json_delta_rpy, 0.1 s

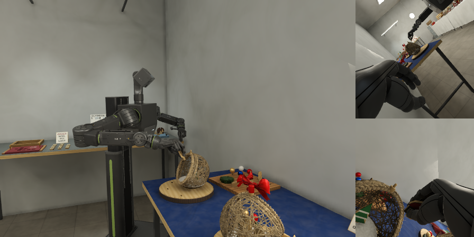R 462 -439 194, 63 9 -77, 76 11 63, 1, tips 13 32 104, 19 45 105, 5 46 105, -9 36 47, -18 35 42. L 241 331 106, 14 -39 -91, -31 85 -42, 22, tips 12 -22 104, 20 -56 106, 5 -57 105, -8 -34 56, -18 -33 50. Base. Camera 758 -1516 473, -28 96 -10, 96 28 -2

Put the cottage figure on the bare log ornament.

{"right": {"position": {"x": -5.5, "y": 3.4, "z": -10.6}, "rotation": {"roll": 0.1, "pitch": -0.1, "yaw": 2.5}, "grip": 0.00}, "left": {"grip": 0.28}}
